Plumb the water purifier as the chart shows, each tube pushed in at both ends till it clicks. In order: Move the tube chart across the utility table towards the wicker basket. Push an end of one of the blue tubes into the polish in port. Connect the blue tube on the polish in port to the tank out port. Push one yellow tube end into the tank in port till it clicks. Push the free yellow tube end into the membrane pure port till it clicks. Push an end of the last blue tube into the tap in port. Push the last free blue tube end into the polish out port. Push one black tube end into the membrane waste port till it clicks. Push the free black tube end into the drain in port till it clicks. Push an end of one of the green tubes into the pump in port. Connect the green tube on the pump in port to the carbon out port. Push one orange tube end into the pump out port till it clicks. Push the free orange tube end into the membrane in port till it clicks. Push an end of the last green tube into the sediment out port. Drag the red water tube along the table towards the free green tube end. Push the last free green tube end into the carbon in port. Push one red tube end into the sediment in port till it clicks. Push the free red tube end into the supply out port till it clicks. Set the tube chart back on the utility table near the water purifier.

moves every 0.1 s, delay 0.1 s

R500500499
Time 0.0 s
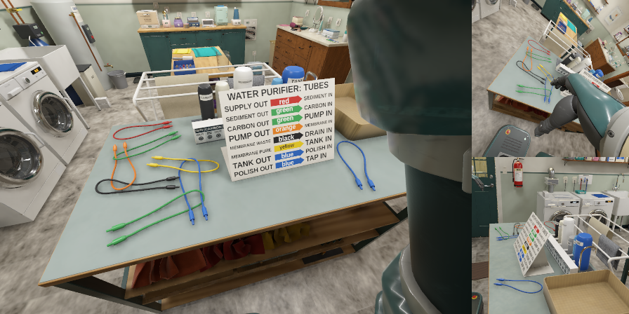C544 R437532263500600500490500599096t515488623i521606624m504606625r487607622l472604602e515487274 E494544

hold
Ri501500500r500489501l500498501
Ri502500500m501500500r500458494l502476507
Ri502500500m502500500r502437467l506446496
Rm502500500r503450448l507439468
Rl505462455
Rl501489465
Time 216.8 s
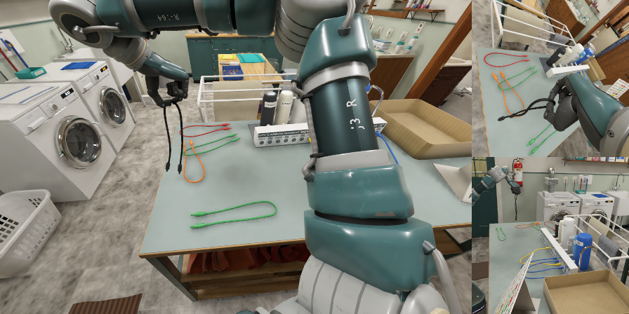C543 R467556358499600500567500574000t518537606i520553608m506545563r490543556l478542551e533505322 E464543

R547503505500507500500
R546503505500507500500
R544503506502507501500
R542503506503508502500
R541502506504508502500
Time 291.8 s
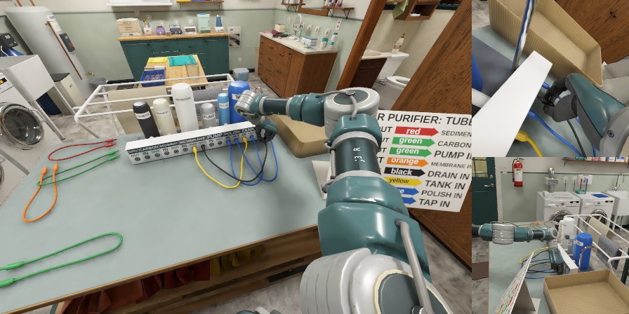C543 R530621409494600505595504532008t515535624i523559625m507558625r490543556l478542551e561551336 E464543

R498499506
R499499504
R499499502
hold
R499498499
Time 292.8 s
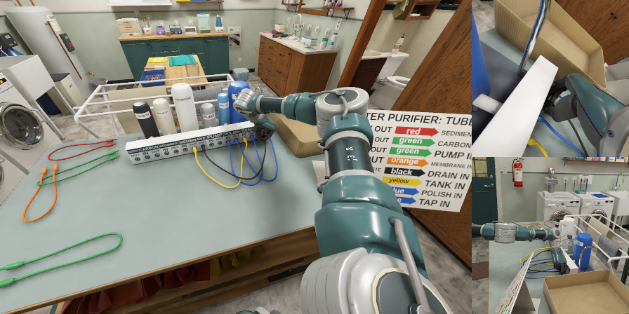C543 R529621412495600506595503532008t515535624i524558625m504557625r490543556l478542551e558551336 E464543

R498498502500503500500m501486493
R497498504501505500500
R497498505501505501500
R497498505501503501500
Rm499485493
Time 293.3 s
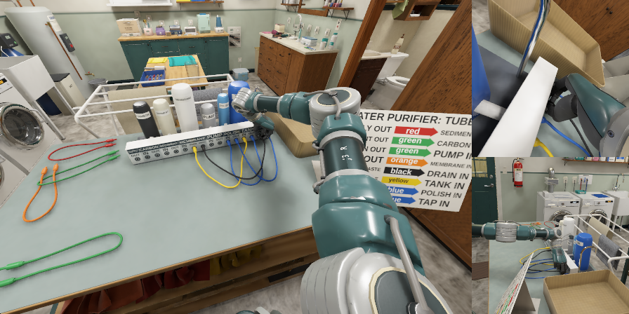C543 R529621413495600505597504525007t512535624i523558625m506558625r490543556l478542551e554552338 E464543

Rt508533484
hold
R497498502501500500500
hold
R498496502
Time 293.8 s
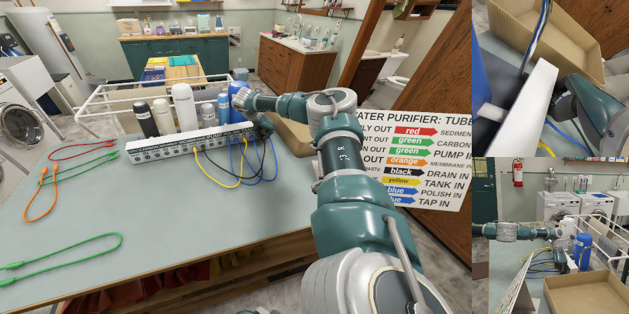C543 R528622414495600506597503524007t512536624i523558625m504558626r490543556l478542551e554552338 E464543

R498495502501500501500
hold
R498495501t510532484i497484493
hold
R497495501501500500500
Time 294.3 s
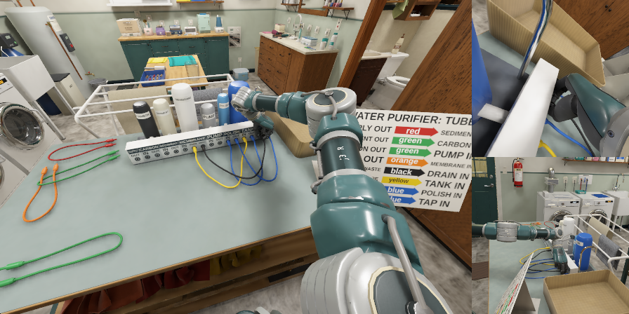C543 R528621414495600506597504524007t512536624i523558625m504558626r490543556l478542551e554552338 E464543

R497496501
hold
R498497501
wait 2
R499497499t505517494i499491497m501492497
R499497498t499500500i500499500m500499500
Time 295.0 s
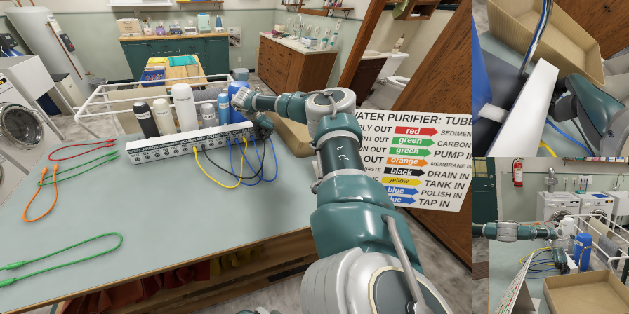C543 R528621414495600506597504524008t513536624i523559625m504558626r490543556l478542551e554552338 E464543

R500497497t500499500i500501500m500501500
R499497497501501500500t500499500i500501500m499501500
R499498497t500499499i500501499m500501499
R500499496501502500500t500498499i500502499m500502499
R502500491503507499500t501495500i500504499m501504498r500499504l501498502
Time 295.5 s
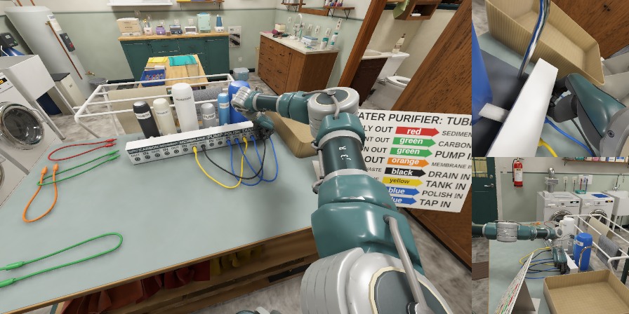C543 R528621413495600507597503522014t512533623i523562625m504562626r490543556l478542551e555551337 E464543

R504501486505512498500t502496501i500505500m501504499l501497503
R504502483505515498500t502497501i501502501m502502500r500498507l500498505
R504502484504514499500
R503501490503509499500r500501503l500500503
Rt501500500r500500502
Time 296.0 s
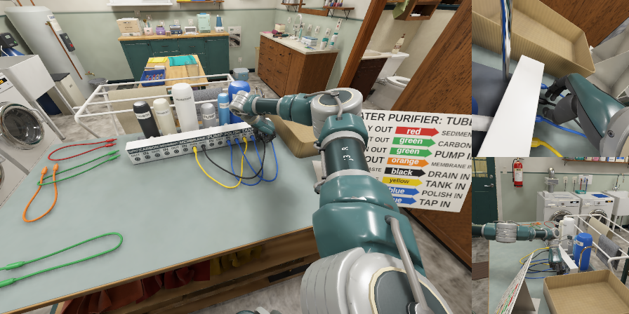C543 R530622407499599515600500502021t514529624i524565626m506565625r490541563l478539556e557552337 E464543

R500500498r500500502l501500502
Rt501502500i500496500m500497500r500499502l501500502
Rt500504500i500494500m500495500
Ri500494500m500495500l500500501
Rt500504500i500494500m500495500
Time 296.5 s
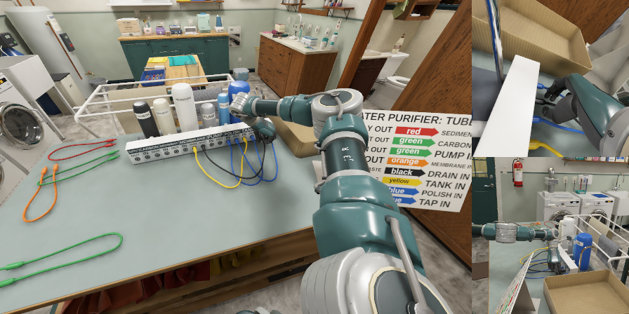C543 R530622407500599516600500501015t515531624i524561626m506562625r490541566l479539559e557552337 E464543

Rt500503500i500494500m500495500
Rt500503501i500494500m500495500
Rt500504500i500494499m500495500
Rt500505500m500495500
Rt500506500i499498500m500494500
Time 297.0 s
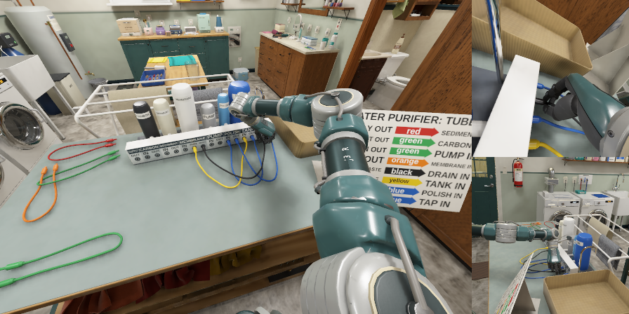C543 R530622407500599516600500501003t515535625i525553626m506554626r490540566l479539559e557552337 E464543

R500499499t500507499m500494499
Rt500504499i499497499
R500499500t501516495i498491497m499491496r500500499l500500499
R501499500t502522492i497488496m499489494r500500497l501500497
R501499500t502524491i497488495m498488493
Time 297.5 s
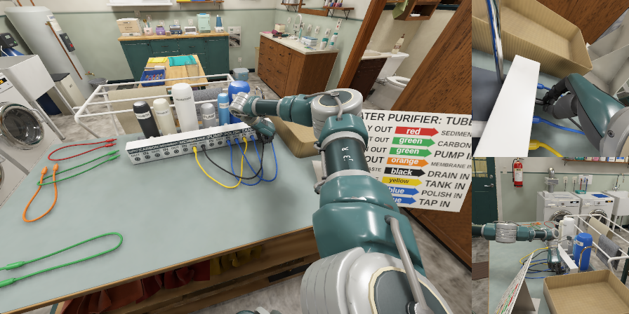C543 R531622407500599516600500501000t515536625i524552626m507552627r490540564l479539558e557552337 E464543

R501499501t502526490i497487495m498487493r500500497l501501497
Rt503529488i496486494m498486492r500500497l501501497
Rt504532485i496484493m500485491
Rt505535483i496483492m499483490r500500497l500500498
Rt505537481i499481491m497482489l500500498
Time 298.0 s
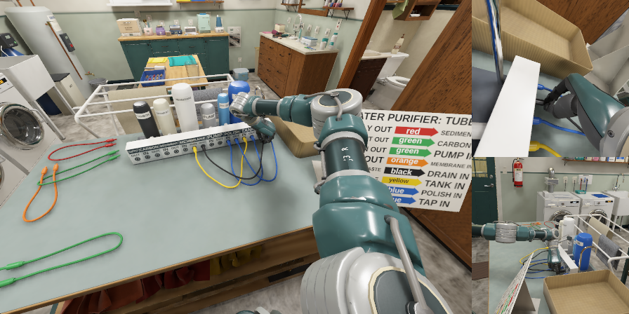C543 R531622408500599516600500501000t514540624i519550625m506551626r490540560l479540554e557552337 E464543

Rr500501497
Rl500501498
Rt503532484i496483492m498485491l500501499
Rt501517492i499495497m498496495r500499502l500500502
R498498499t500497498i500508499m499509499r500499504l500499505
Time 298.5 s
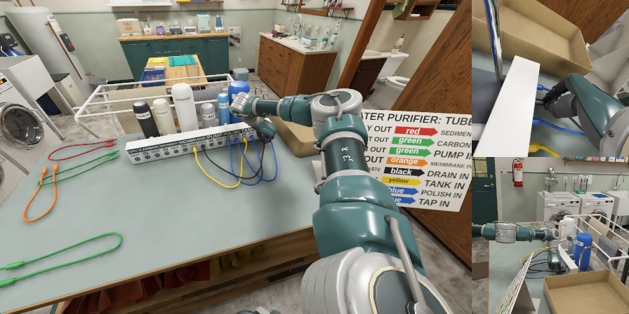C543 R531622408500599516600500501000t516541624i524551626m506551625r491541558l479540552e556552337 E464543

R498498498t499488500i500514500m500514500r499499508l500499504
R498498498t499485501i500514500m501514501l501498503
R499496497t500488501i500509500m501508501r500501504l501499503
Rt500496501i500502500m500502501r500501502l500500502
Rt500501500i500499500m500499500r500500501
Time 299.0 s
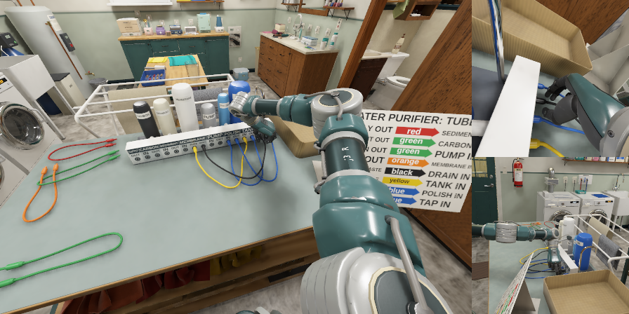C543 R530621407500599516600500501024t515527624i524566625m506566625r490540566l479539558e557552337 E464543

R500499498t500502500l500500501
Rt500506500i500496500m500495500
Ri500495500m500495500
R500499499i500495500m500495500
Rt500504500i500495500m500495500
Rt500504500i500495500m500495500
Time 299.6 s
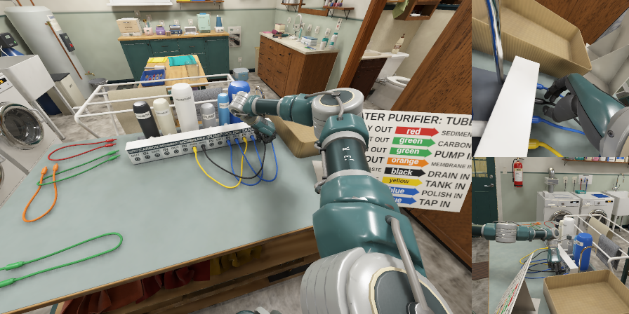C543 R530621407500599516600500501012t515533624i524560625m506560625r490540567l479538559e557552337 E464543

Rt500505500i500495500m500495500
Rt500505500i500494500m500494500
Rt500506500i500494500m500494500
Rt500507499i500496500m500493499
Rt500503499i499499499m500492498
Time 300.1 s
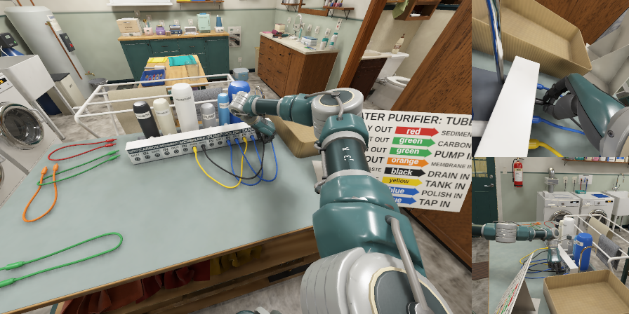C543 R530621407500599516600500501003t515536626i525554626m507554627r490540567l479538559e557552337 E464543

Rt501518494i497491497m499490495r500500498l500501500
Rt503531487i496485494m498485491r500500497l501501498
Rt504542480i495480491m497481488r500500497
Rr500500497l501500497
Rr500500497
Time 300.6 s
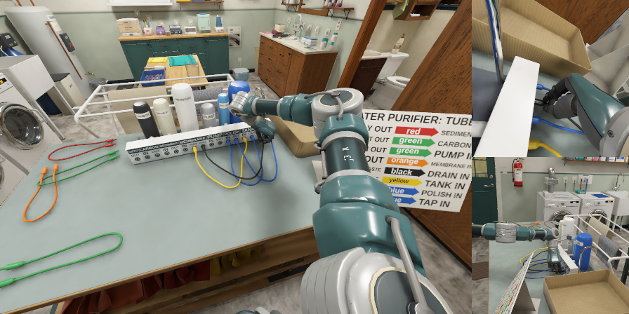C543 R530621407500599516600500501001t515537626i524552626m507553627r490540563l479539557e557552337 E464543

Rm498480488r500500497l500500498
R500499499r500500497l500500498
R501499500l500501498
Ri495480491r500501497l500501498
R501499500l500501498
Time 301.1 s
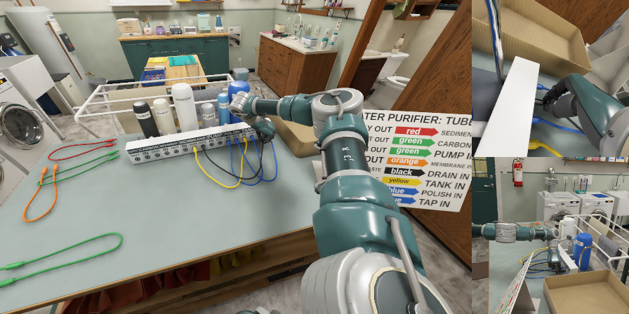C543 R531621407500599516600500501001t515537626i524552626m506553627r490540560l479540554e557552337 E464543

Rr500501498l500501498
Rr500501498
Rl500501499
Rr499501499
Rr499502499
R500500501500502500500
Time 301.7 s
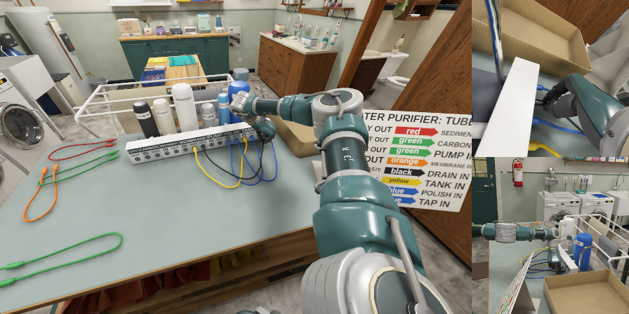C543 R531621408500599516600500501001t515537626i523552626m506553627r490542556l478542551e557552337 E464543

R498500504501505501500
R496500507501507501500
R494499509502508501500
R493499509502507501500m499479487
R494498508
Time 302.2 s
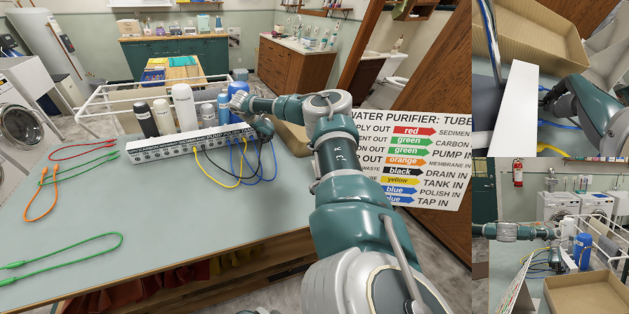C543 R530622410501599516599500490001t514537626i523553626m505553627r490543556l478542551e551553340 E464543

R495497507i495479490
R495497506
R496497504
R496496505
R496496505
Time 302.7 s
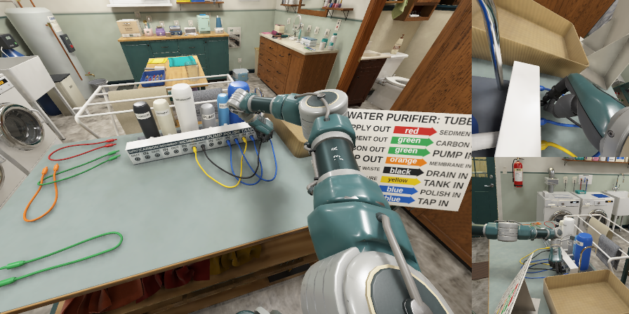C543 R529621410501599516599501489000t514537626i525552626m505553627r490543556l478542551e550553340 E464543

R496496505
hold
R495495504
R494496504
R493497504t505539480
R494498503501498500500
R498499502501492500500
R501500500500489500500
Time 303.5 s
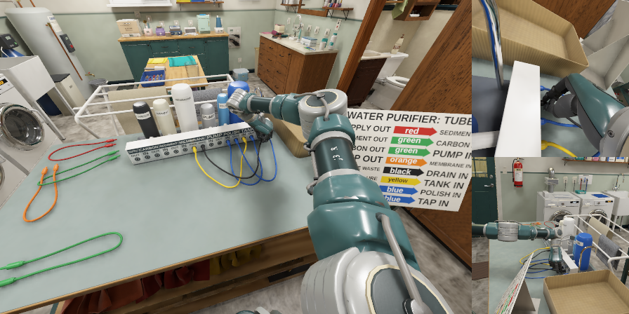C543 R530621410502599516600500493000t515538625i525553626m506553627r490543556l478542551e551553339 E464543

R502500498500490500500
R502500497500493500500
Ri493480491
hold
hold
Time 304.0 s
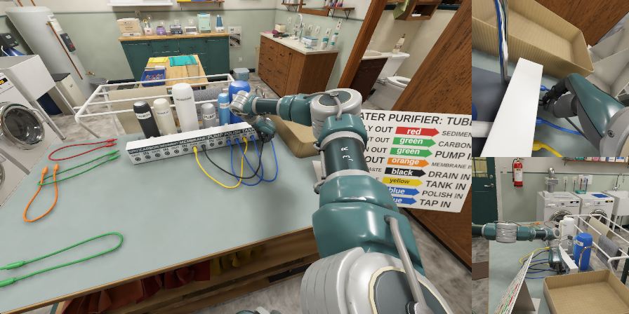C543 R531621409500599516600500503000t515537626i525551626m506553627r490543556l478542551e556552337 E464543

hold
R498500499500501500500t504537482i494483493m499481489
R498500500500502500500t502520491i497495497m500494494r500500503l501498502
R498500499t501497498i500509499m501510498r501497505l501498506
Rt501487499i501516499m501516499r500498509l501498507
R499499498t500484499i500517499m500516499
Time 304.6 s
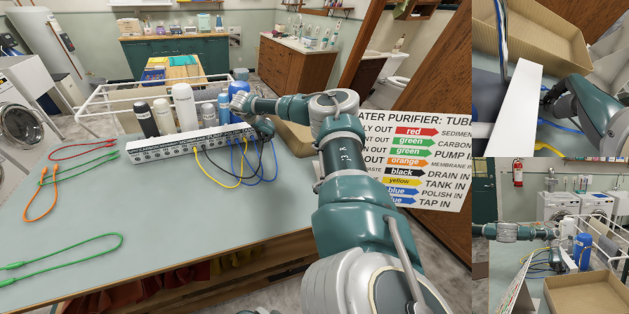C543 R530622409500599516600500501006t515537624i524557626m506558625r490541560l479540555e555552338 E464543

R500496497500499500500t500487500m500509500r500500504l500500503
R501487493499495501500t500496500i500503500r500500502
R504478487497490501500l500500501
R508477475496486501500m500499500e532487487
R512482466496484501500
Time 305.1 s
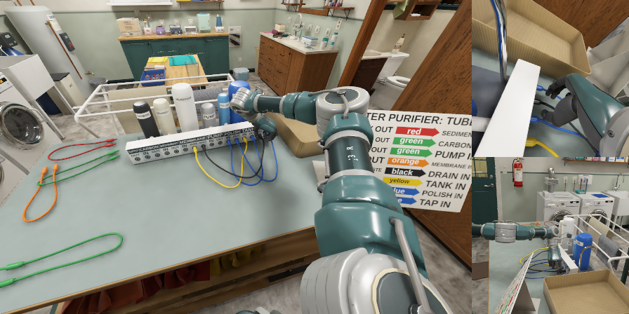C543 R532614404497599512599501514031t515524624i524570625m506570625r490541566l478539560e564548334 E464543

R513487463496484501500
R511490468496487501500
R505494480497492501500
R501498492
hold
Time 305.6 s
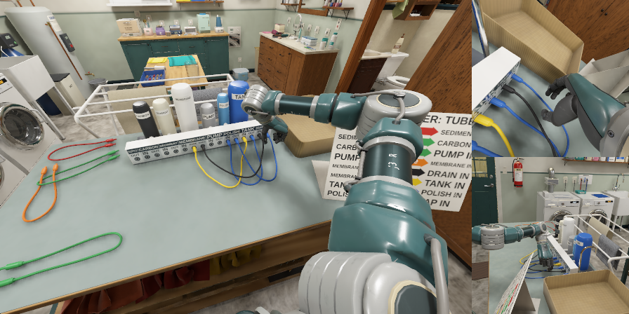C543 R536610391494600506595504532031t515524624i524570625m506570625r490541566l478539560e578548327 E464543

hold
hold
hold
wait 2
B501504500
B504513501
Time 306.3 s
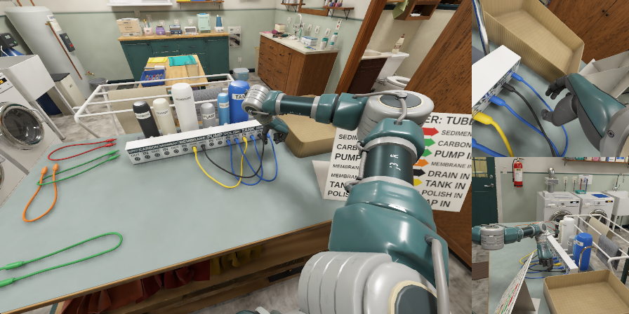C543 R536610391494600506595504532031t515524624i524570625m506570625r490541566l478539560e578548327 E464543

B509526502
B515539503
B519550505
B521557505
B522560506
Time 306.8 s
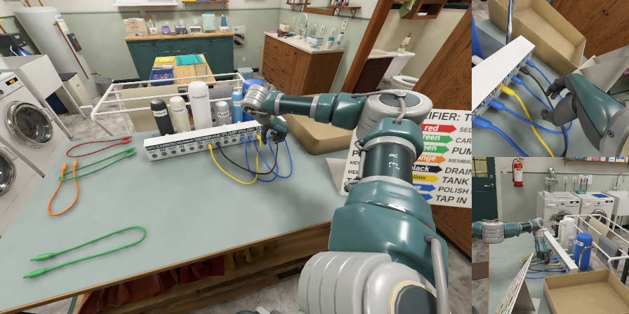C543 R535610391494600506595504532031t515524624i524570625m506570625r490541566l478539560e577548327 E464543

B522559505
B520555505
B517547504
B513536503
B509524502
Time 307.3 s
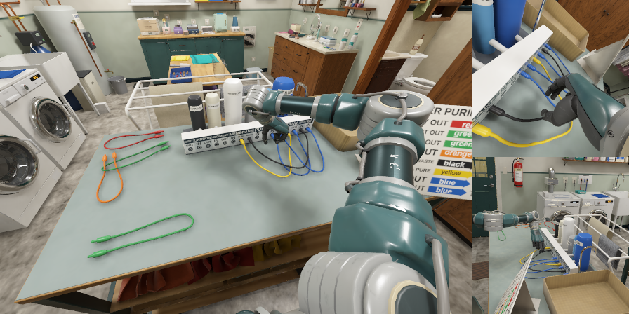C543 R537610392494600506595503532031t515524624i524570625m506570625r490541566l478539560e580548327 E464543

B504510501
hold
hold
hold
hold
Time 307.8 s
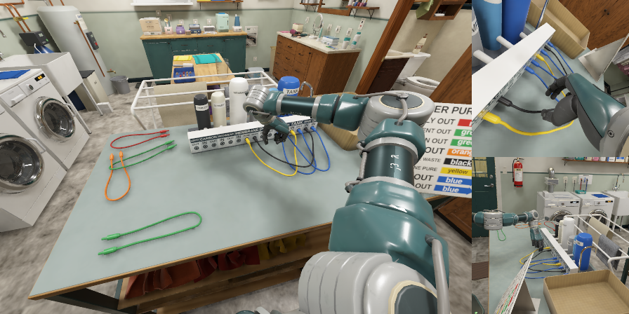C543 R536611391494600506595504532031t515524624i524570625m506570625r490541566l478539560e578548327 E464543

hold
hold
hold
hold
R487500489500497500500
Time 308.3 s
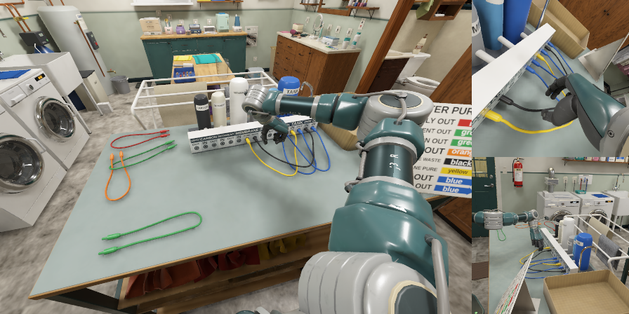C543 R536610391494600506595504532031t515524624i524570625m506570625r490541566l478539560e578548327 E464543

R473500479500493500500
R461500470500489499500
R457500467500487499500
R455501465500484500500
R454501465500483500500e483493508
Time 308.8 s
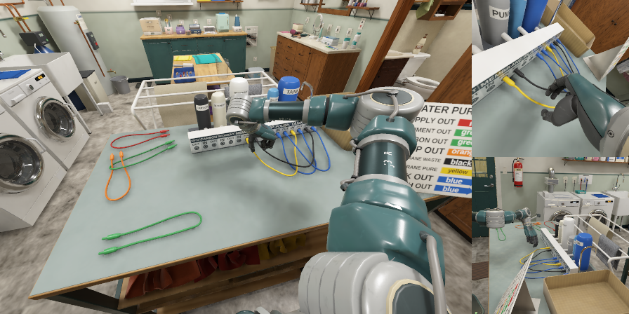C543 R515611375494600505585503553031t515524624i524570625m506570625r490541566l478539560e574547330 E464543

R455501465500482500500e482491508
R454500465500481500500
R454501465500481500500
R454501466500480500500
R455502466500479500500
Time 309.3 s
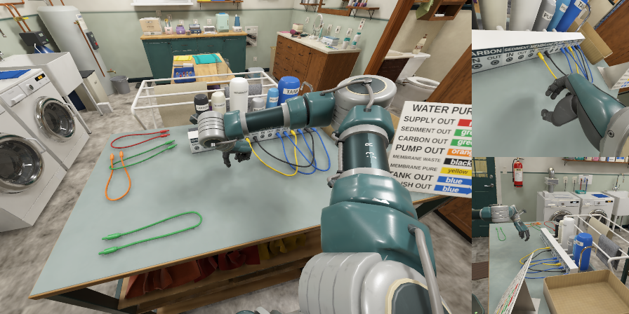C543 R491612358493600503562502579031t515524624i524570625m506570625r490541566l478539560e561543335 E464543

R455501465500479500500e468492508
R455501465500479499500
R454501465500479499500
R454501465500479500500
R454501465500479501500
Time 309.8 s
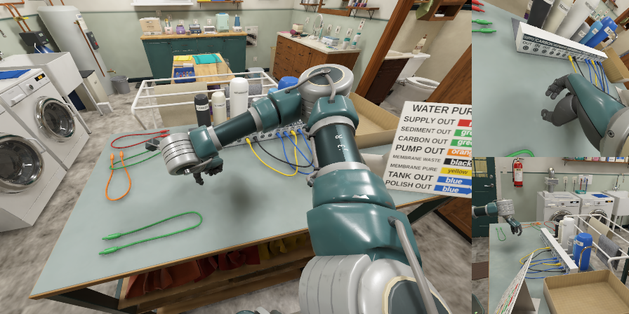C543 R468613340494600501528501596031t515524624i524570625m506570625r490541566l478539560e542540339 E464543

R455501466500479500500
R455501465500480500500e459497499
R455501465501481500500e457496496
R454501465501481500500e457497494
R454501466500482500500
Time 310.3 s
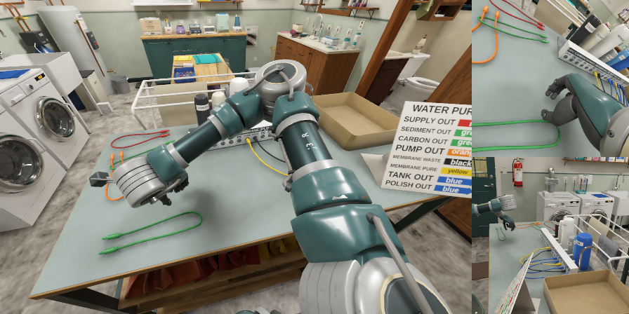C543 R444614322494600499493500600031t515524624i524570625m506570625r490541566l478539560e519538338 E464543

R454501466500484501500
R455502465500486501500
R456501466501487500500
R462501471501491500500
R471501477500495501500
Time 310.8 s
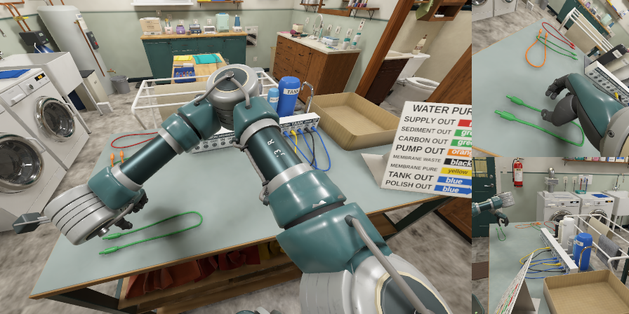C543 R423615306495600499471500596031t515524624i524570625m506570625r490541566l478539560e497540331 E464543

R485500486
R495500495
hold
hold
hold
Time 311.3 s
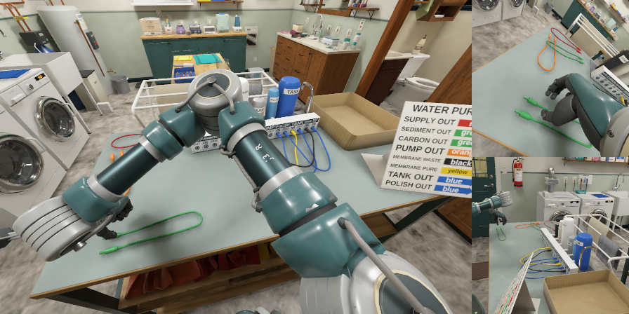C543 R420615304494600498470500596031t515524624i524570625m506570625r490541566l478539560e493540329 E464543

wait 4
R501500499
hold
hold
hold
R493507497500500501500t500504500i500495500m500496500
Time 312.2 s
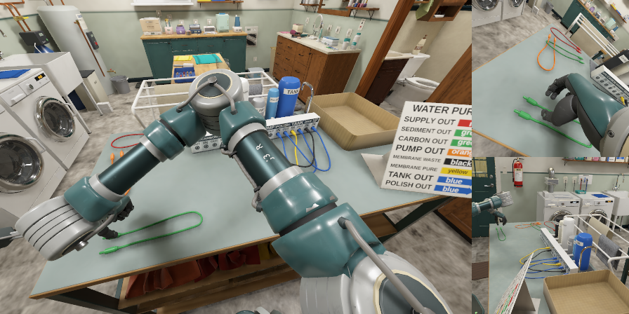C543 R420615304494600498471500596031t515524624i524570625m506569625r490541566l478539560e494540330 E464543

R486515496500499502500
R484520496499499502500t500504500i500495500m500496500
R488519496499499502500t500503500i500497500m500496500
R493517497t500499500i500499500m500501500
R498515498t500505499i500497499m500498499r500500499l501500499
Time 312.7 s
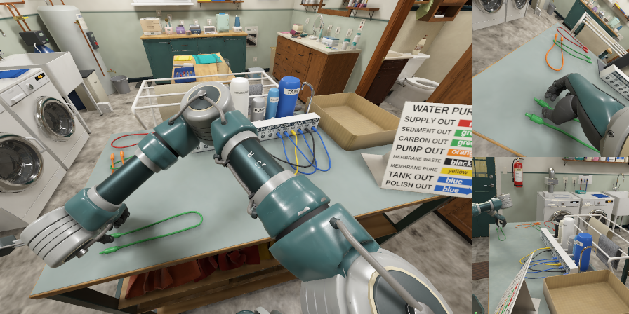C543 R414624303491600497469500595020t515528624i524564625m506564625r490541566l478539560e489547328 E464543

R500513499t500501500i500499500m500499500r500499500l501500500
R500510499t500503500i500498500m500498500
R500505499t501509498i499495499m500496499r500500498l500500498
R500502498t501517494i499491497m500493497r500500497
R500502498500500500500t501517494i499491497m499492497r500500497l501500497
